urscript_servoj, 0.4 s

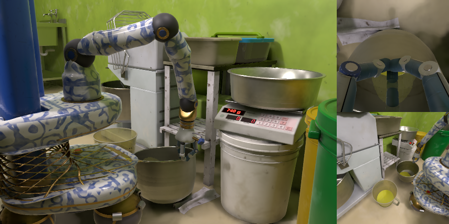R joints 58 68 26 106 -63 24 -133, 393 -227 252, 0 7 -100, -84 55 4, 2, tips 0 -10 143, 5 -2 139, -10 5 148. Torso joints 136. Camera -413 -1027 769, 64 72 -26, 75 -66 1
servoj([1.0208, 1.1925, 0.4547, 1.8445, -1.1070, 0.4243, -2.3143])
rq_move(251)
set_thumb([0.000, -0.010, 0.143])
set_index([0.005, -0.002, 0.139])
set_middle([-0.010, 0.005, 0.148])
set_torso([0.136])

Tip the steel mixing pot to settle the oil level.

servoj([1.1659, 1.3312, 0.5577, 1.7072, -1.0260, 0.5263, -2.5571])
rq_move(234)
set_thumb([0.000, 0.004, 0.135])
set_index([-0.011, -0.006, 0.129])
set_middle([0.020, -0.012, 0.123])
